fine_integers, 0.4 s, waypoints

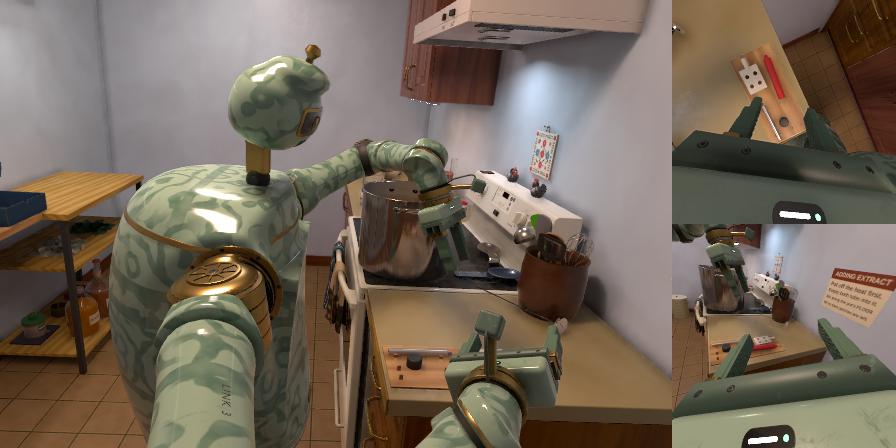R 420 -170 284, 48 88 0, 80 -43 42, 90. L 431 156 265, 38 -22 -90, -59 -81 -5, 60. Base. Camera 170 -693 597, 1 95 -30, 100 0 6
42036,-16999,28362,-14225,-13367,-18566,9049,43117,15582,26531,28252,-9343,6667,5973,0,0,0

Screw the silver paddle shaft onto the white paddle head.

43026,-15604,23845,-14225,-13390,-18580,9049,46200,16208,22874,25415,-15503,4848,5973,5,-14,0
